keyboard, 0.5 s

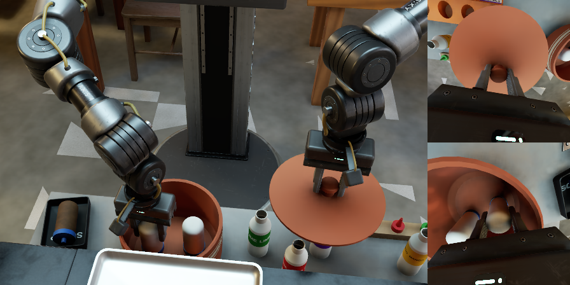R -137 882 556, 0 100 -1, -97 0 23, 43. L 210 723 552, 0 100 0, -98 0 22, 33. Base. Camera 963, 0 74 68, 100 0 0

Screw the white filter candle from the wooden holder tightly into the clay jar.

R> r3 z14 L> x33
